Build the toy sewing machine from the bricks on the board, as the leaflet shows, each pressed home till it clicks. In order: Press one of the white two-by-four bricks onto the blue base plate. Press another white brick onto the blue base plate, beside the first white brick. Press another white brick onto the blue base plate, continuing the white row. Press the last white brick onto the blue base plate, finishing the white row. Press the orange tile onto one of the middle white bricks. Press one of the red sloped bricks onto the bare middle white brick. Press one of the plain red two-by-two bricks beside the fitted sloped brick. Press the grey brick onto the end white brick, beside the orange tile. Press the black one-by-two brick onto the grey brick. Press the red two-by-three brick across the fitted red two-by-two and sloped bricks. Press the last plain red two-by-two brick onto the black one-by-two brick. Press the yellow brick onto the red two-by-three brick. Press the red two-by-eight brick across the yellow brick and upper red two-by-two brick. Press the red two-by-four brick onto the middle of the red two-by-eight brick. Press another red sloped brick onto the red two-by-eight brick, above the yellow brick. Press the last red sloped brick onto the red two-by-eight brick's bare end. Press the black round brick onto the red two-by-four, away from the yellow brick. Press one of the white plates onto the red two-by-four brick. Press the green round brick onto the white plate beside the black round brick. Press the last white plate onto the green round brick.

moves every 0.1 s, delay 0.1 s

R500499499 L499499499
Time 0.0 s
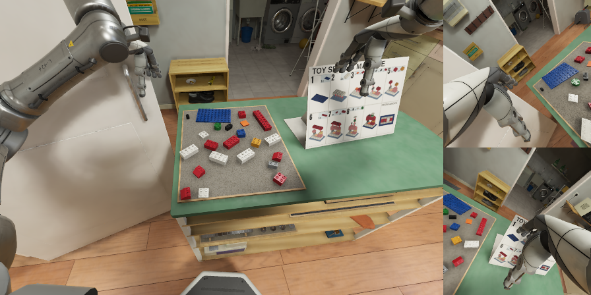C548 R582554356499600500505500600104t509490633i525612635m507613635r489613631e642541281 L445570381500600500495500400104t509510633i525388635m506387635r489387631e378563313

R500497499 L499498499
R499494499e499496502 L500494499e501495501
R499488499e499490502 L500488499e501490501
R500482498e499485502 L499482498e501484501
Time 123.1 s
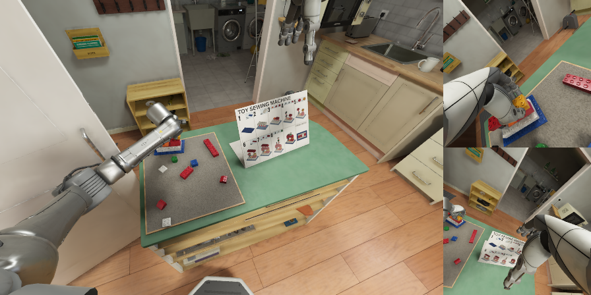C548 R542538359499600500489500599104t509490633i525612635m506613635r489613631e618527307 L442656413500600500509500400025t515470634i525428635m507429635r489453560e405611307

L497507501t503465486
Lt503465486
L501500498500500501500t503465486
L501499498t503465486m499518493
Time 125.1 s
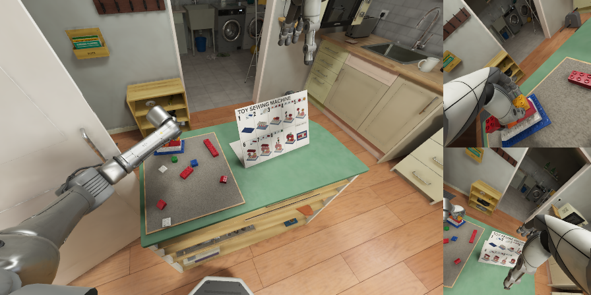C548 R542538359499600500489500599104t509490633i525612635m506613635r489613631e618527307 L440661415500600500509500400025t515470634i525428635m507429635r489453560e407611307

L499501499t501465486
L500503498t501465486i499518494
L500507498t501465486
L500509498t501465486
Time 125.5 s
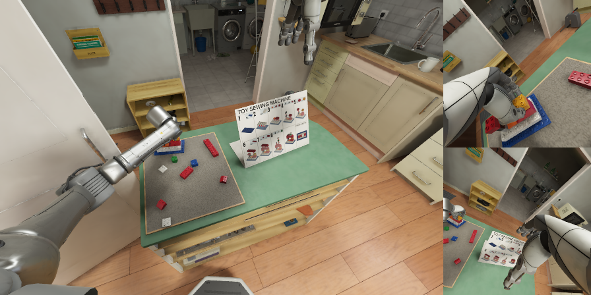C548 R542538359499600500489500599104t509490633i525612635m506613635r489613631e618527307 L440661415500600500509500400025t515470634i525428635m507429635r489453560e407611308

L500511498t501465486
L500511498t501465486
L500513498t501465486
Lt504465486m499518492
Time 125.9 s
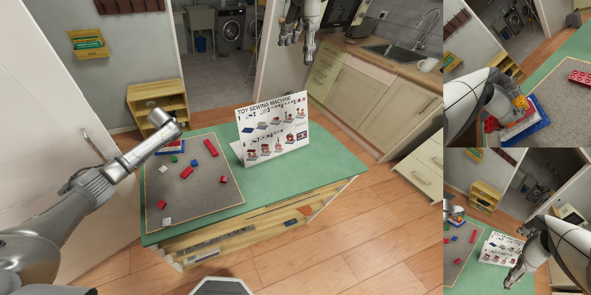C548 R542538359499600500489500599104t509490633i525612635m506613635r489613631e618527308 L440662416500600501509501400025t515470634i526429635m507429635r489453560e408612308

L500513497t504465486
Lt504465486
Lt504464486i497517495
L500511497t503472490i498513496m499513495
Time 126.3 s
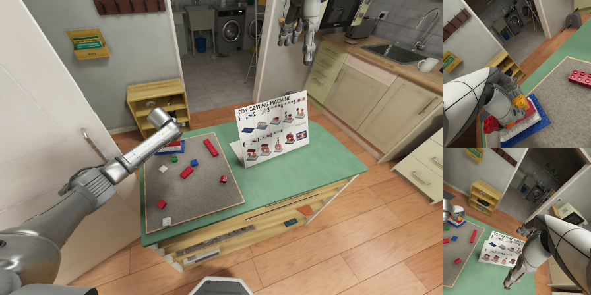C548 R542538360499600500489500599104t509490633i525612635m506613635r489613631e617527308 L440662416500600501509501400025t515471634i526429635m507429634r489453560e408612309

L500505498500500500500t501490498i499504499m500505499
L500499499t500501500i501500500m500500501e498497501
L500498499i500499500m500499500
L500498498
L500497498t500499500i500499500m500499500
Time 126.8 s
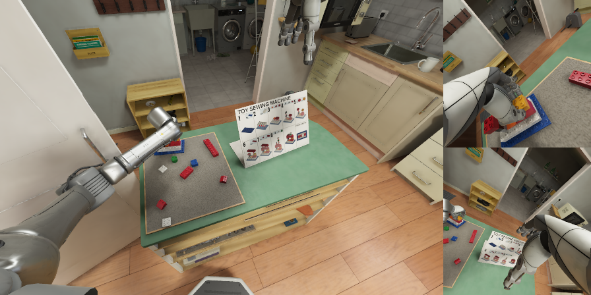C548 R542538360499600500489500599104t509490633i525612635m506613635r489613631e618527307 L440662416500600501509501400028t515473634i526428635m507429635r489453560e407611308

L501496498t500502500i500497500m500497500
L505494498501504500500t499506500i500492500m500493500r500501503
L511492498501509500500t499509500i500489500m500490500r500503506
L521494497500516500500t499508500i500490500m500491500r500503507
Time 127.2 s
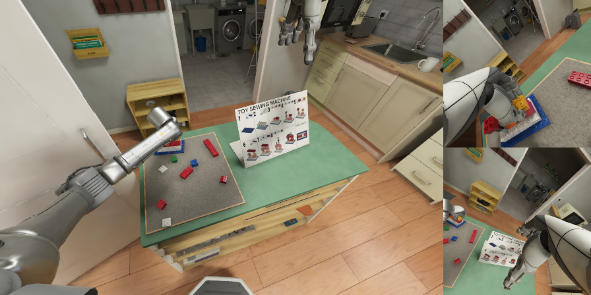C548 R542538359499600500489500599104t509490633i525612635m506613635r489613631e618527307 L441661415500600502507502400035t514475634i526424635m507425635r489453561e406611307

L531498496499522500500i500495500r500502507
L538502495499528500500r500501505
L542505495500531499500
L543506495500532499500r500500502
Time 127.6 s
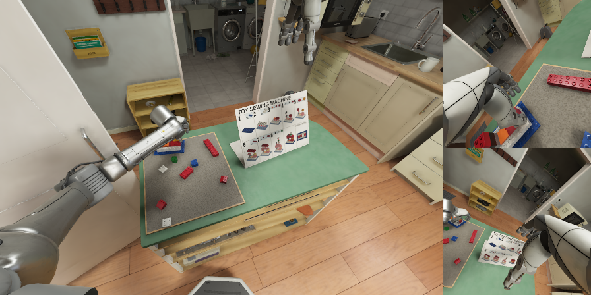C548 R542538359499600500489500599104t509490633i525612635m506613635r489613631e618527307 L451660414500600501483501401051t513483634i526415635m507416635r489457569e407608310

L543508495500532499500
L543508496500532500500
L543510495499531500500
L539512495499528500500
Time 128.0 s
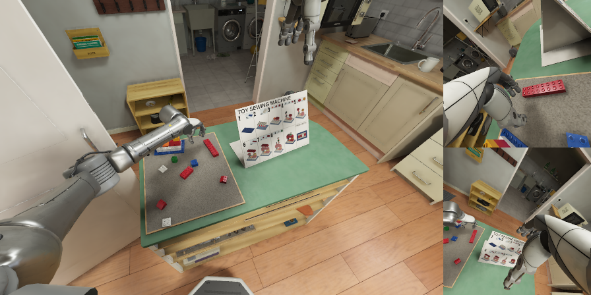C548 R542538359500600500489500599104t509490633i525612635m506613635r489613631e618527307 L471664412500600501437501423052t513483634i526415635m507416635r489457571e413603316

L534513495500524499500
L523512496500517499500
L513511497500510500500
L504507498
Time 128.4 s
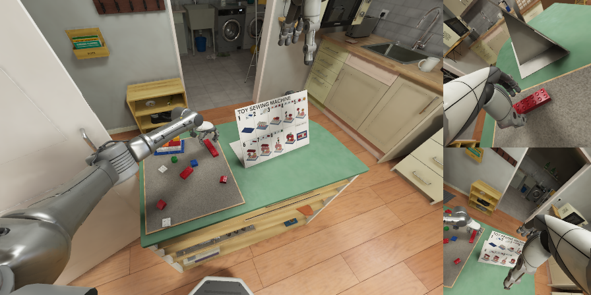C548 R542538359499600500489500599104t509490633i525612635m506613635r489613631e617527306 L485670411501600500414500449052t513483634i526415635m507416635r489457571e426599322

L500501498
hold
hold
hold
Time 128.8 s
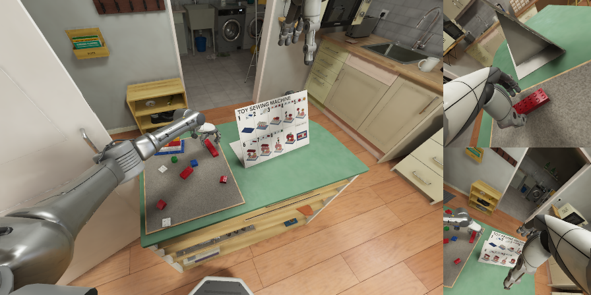C548 R542538359499600500489500599104t509490633i525612635m506613635r489613631e618527307 L486672411500600500413500451052t513483634i526415635m507416635r489457571e429599323

hold
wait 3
L499498497
hold
hold
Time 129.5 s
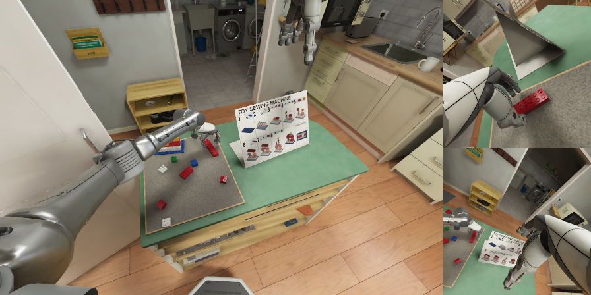C548 R542538359499600500489500599104t509490633i525612635m506613635r489613631e618527307 L486672411500600500413500451052t513483634i526415635m507416635r489457571e429599323

hold
L500507498t501496500i500503500m500503500
L500515497500501500500t501493500i500507500m500506500
L500515497t502490500i500510500m500509500
